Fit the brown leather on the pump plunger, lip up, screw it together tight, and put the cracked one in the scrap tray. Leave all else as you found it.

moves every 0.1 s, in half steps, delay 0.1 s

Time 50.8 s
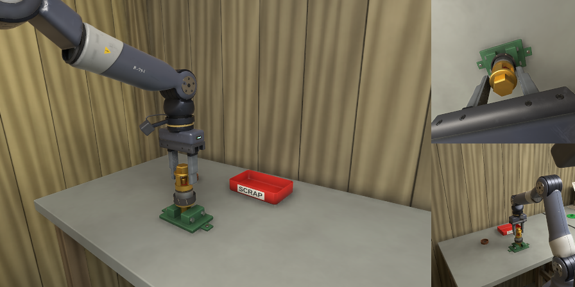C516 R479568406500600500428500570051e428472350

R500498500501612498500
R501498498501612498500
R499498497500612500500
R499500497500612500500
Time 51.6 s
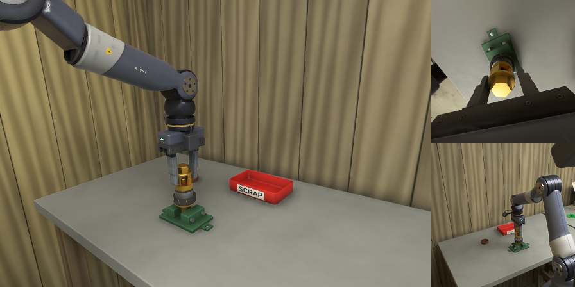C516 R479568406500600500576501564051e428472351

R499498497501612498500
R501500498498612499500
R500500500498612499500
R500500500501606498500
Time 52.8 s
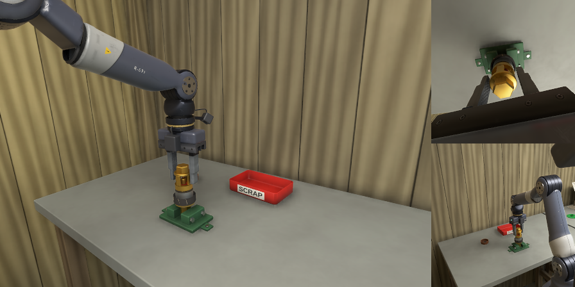C516 R479568406500600500586500450047e428472350

hold
R501498498500492500500
R501498498500454500500
R501498498500412500500
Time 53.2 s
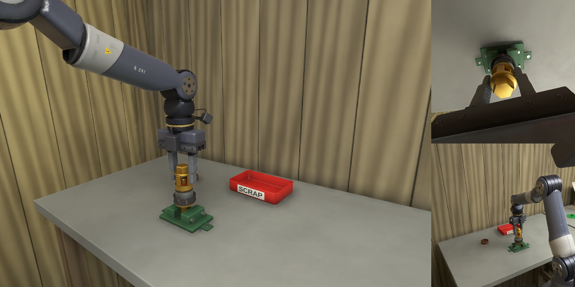C516 R479568406500600500589500455044e428472350

R501498498502392501500
R501498498501388503500
R504498497501386503500
R504496497499386502500
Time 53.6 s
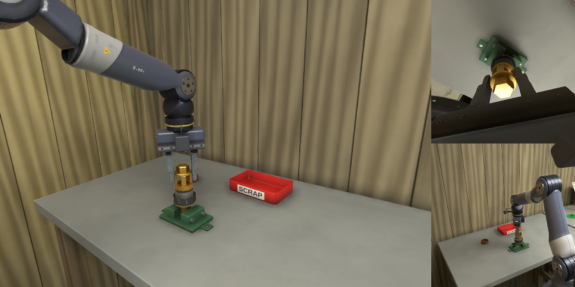C516 R478567406500600500595500531044e427472350

R504496497499386502500
R505496498501388503500
R505496498501388503500
R507496499500386500500
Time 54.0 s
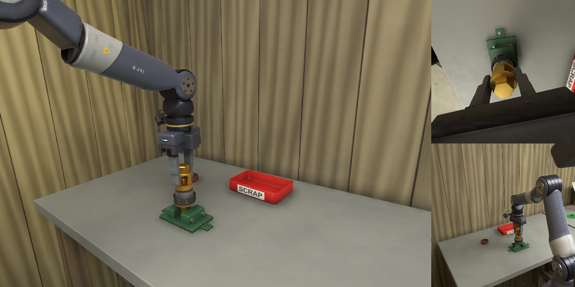C516 R478567406499600500540500592044e427472350

R506496501500386500500
R506496501502388501500
R506496501502388501500
R506494501503386499500
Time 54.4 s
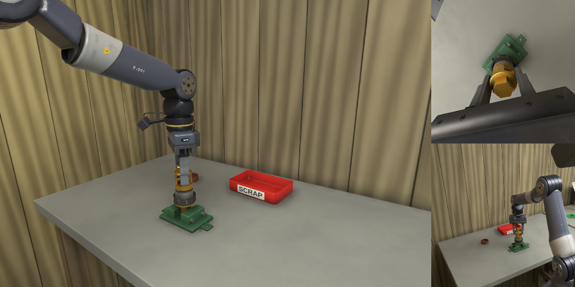C516 R478567406499600499459500591044e428472350

R505494503503386499500
R505494503502386501500
R505494504502388501500
R505494504502388501500
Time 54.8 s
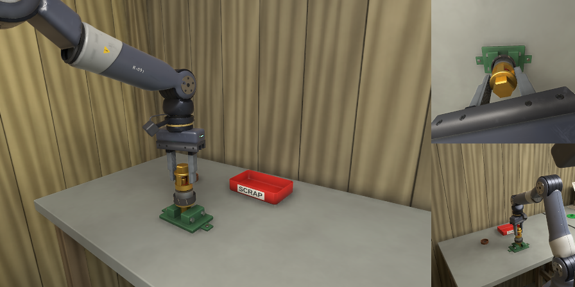C516 R478567406500600499405500530044e427472350

R505494504504386502500
R503494504503386504500
R503494504501386503500
R503494504502386501500
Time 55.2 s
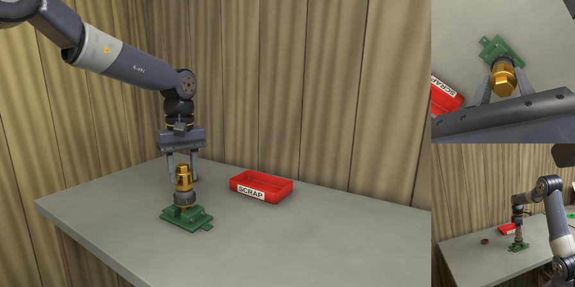C516 R479567406500600500413500450044e427472350

R503494504502386501500
R502494501502386501500
R502494501502386501500
R500494500502388501500
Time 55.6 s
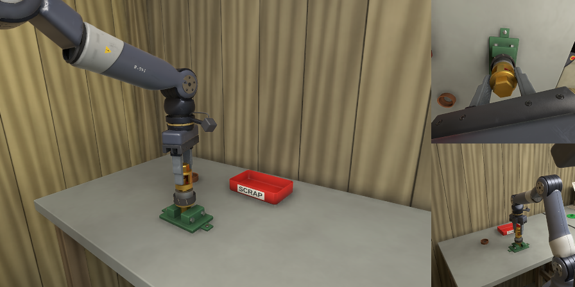C516 R479567406500600500480500402044e428472350

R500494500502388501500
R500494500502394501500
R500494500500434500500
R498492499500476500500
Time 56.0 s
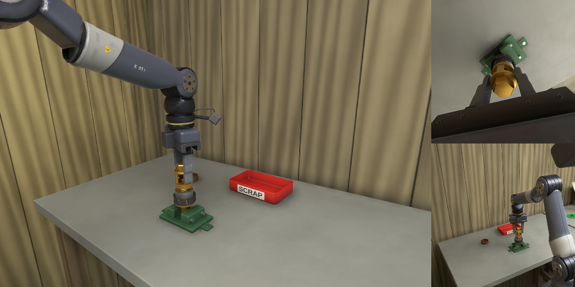C516 R479566406500600500554500416044e427472350

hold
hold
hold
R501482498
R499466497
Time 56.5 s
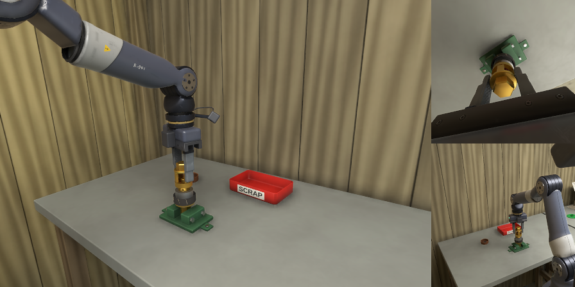C516 R479566406500600500558500419044e427472350

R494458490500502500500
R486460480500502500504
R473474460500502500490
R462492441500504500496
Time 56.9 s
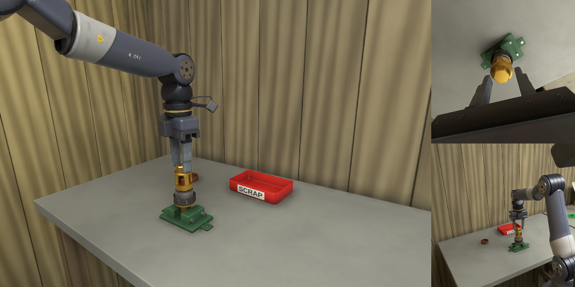C516 R478558404500600500557500418042e424470346

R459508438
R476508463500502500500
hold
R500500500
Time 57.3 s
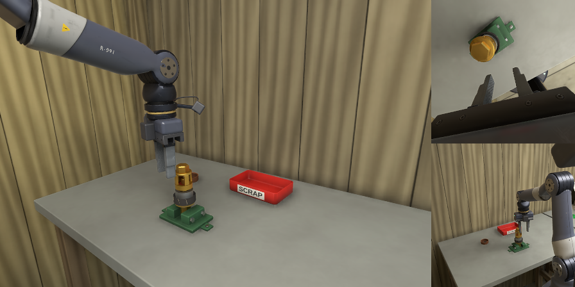C516 R471558394500600500556500417038e417466338

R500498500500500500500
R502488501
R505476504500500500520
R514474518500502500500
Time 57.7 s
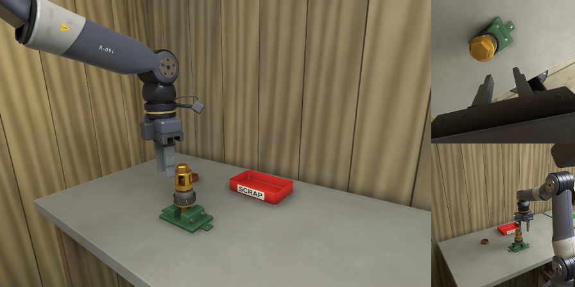C516 R471557394500600500555500417038e417466338

R522480533
R531490546500502500500
R534496553500502500500
R525504539
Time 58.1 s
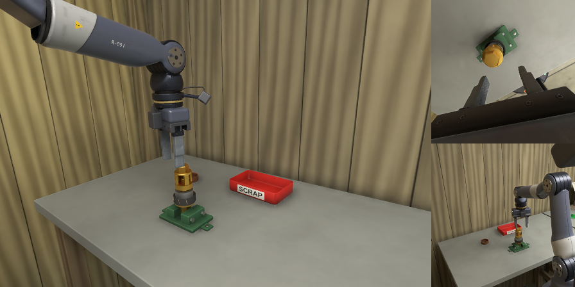C516 R475553401500600500554500416058e420468342

R513510520
R506508505500500500500
hold
hold
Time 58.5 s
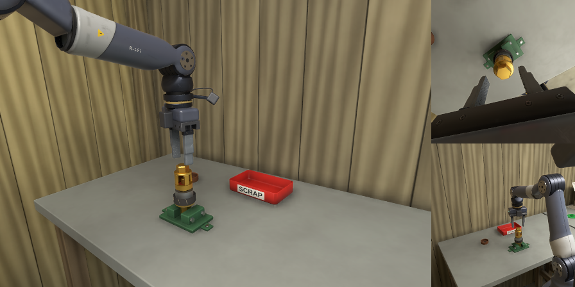C516 R479554406500600500554500416058e425470347

hold
R498506499
R498514499
R499526497
R499536497
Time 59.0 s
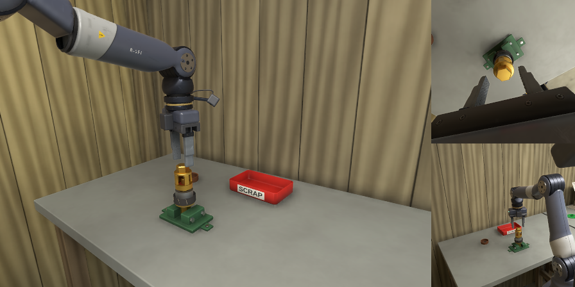C516 R479556406500600500554500416058e425470347

R499540497
R499538497
R499530497
R501520498
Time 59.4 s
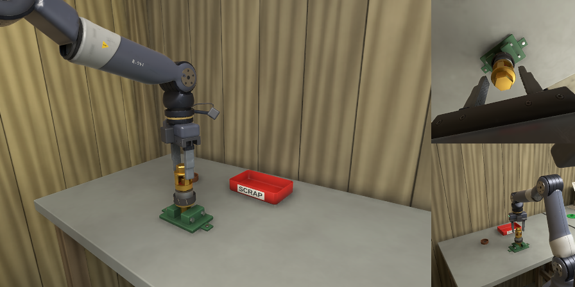C516 R479564406500600500554500416058e427472349

R500508500
hold
hold
hold
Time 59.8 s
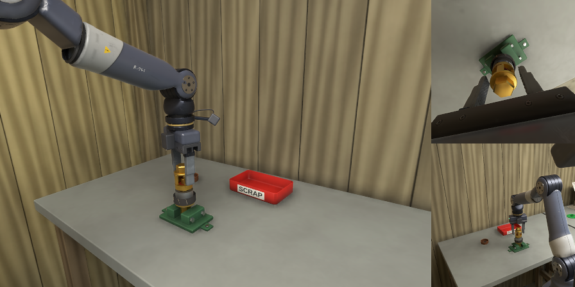C516 R479567406500600500554500416058e427472350

R499498497500500500480
hold
hold
R500500500
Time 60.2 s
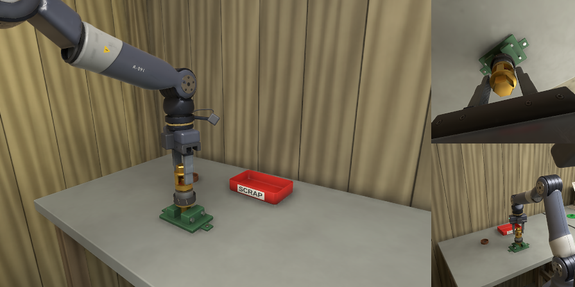C516 R479567406500600500554500416044e427472350

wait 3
R500496500
hold
R500494500
R500492500
R500490500
R500488500
R500486500
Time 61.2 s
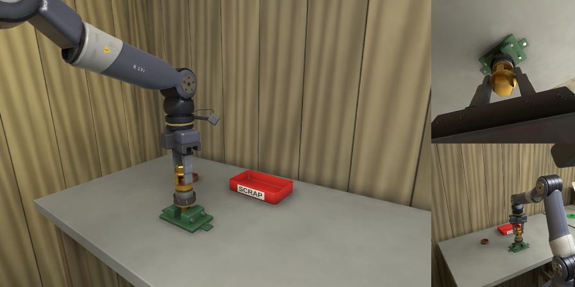C516 R479567406500600500554500416044e427472350

R501488498
hold
R499494497
hold
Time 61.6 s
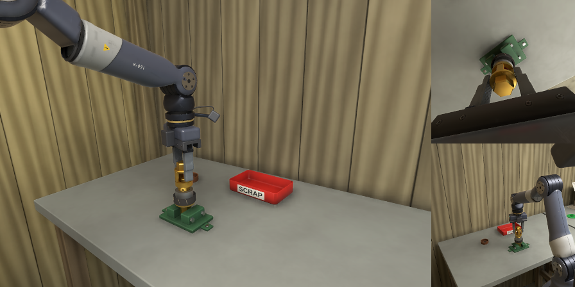C516 R479565406500600500554500416044e427472350

hold
R498482499
R497468496
R493460488500502500500
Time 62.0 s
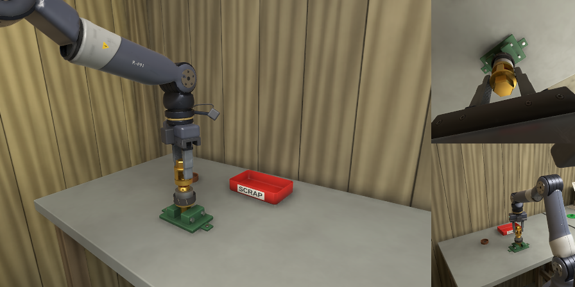C516 R479563406500600500554500416044e427471349

R486462475
R470476456
R458492439500502500500
R453508432
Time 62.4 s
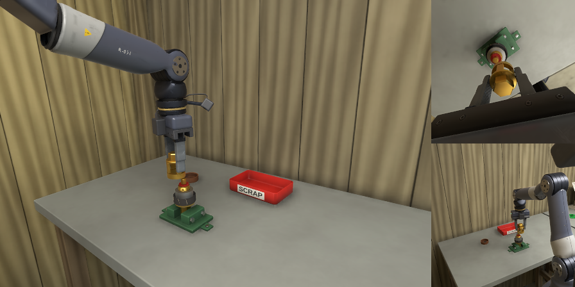C516 R474557399500600500553500415044e422468343

R455522438500502500500
R468536453
R478544467
R487550480499502502500
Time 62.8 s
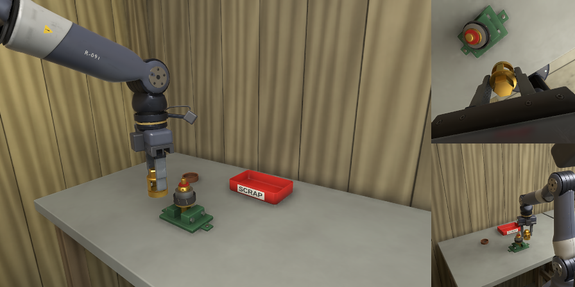C516 R466564387500600500552500414044e414465335

R492554489
R497556496
R498556499
R500554500501502498500
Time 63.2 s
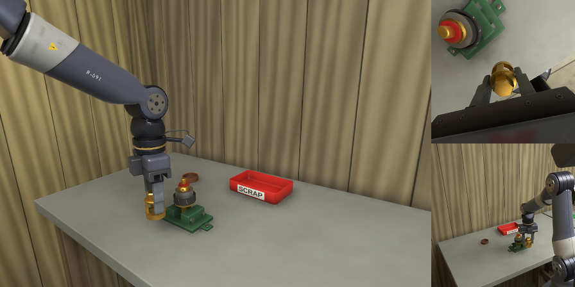C516 R465576386500600500551500414044e417466337

R499552497
R499542497
R498530499
R500518500
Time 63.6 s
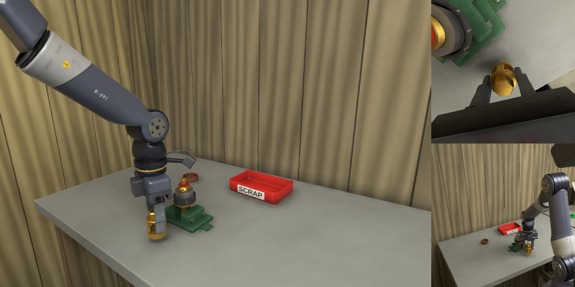C516 R465587385500600500550500413044e422468343

R500512500
R501506498
hold
hold
hold
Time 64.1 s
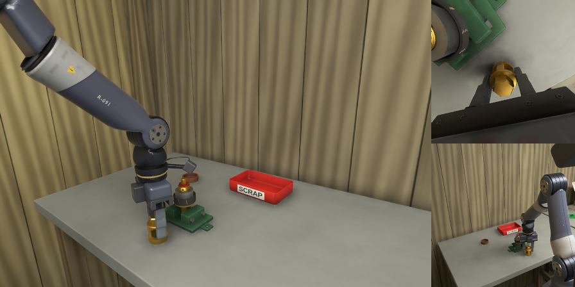C516 R465590386500600500550500413044e424469345

R498500499
R498504499
R500508500
R500498500
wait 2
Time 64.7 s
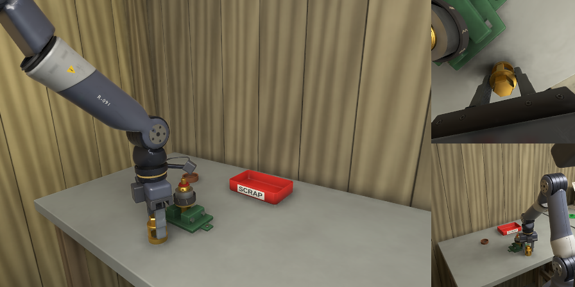C516 R465590386500600500550500414044e424469345

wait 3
R499500497500500500511
hold
hold
R500498500
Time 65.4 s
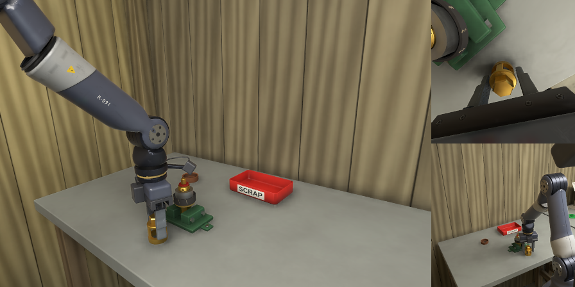C516 R465590385500600500550500414054e424469345

R500492500
R500480500
R500468500501500498500
R502458501503502495500
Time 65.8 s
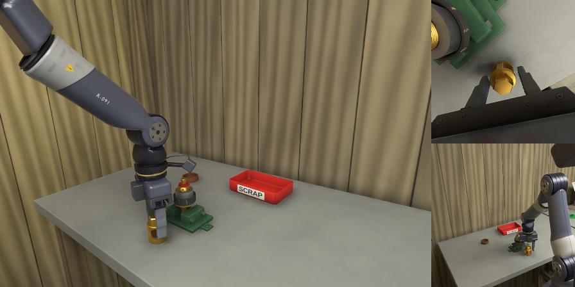C516 R465588386500600500550500414055e423469344

R504450502506502487500
R509444504511504478500
R513440511514506471514
R518442518515506469500
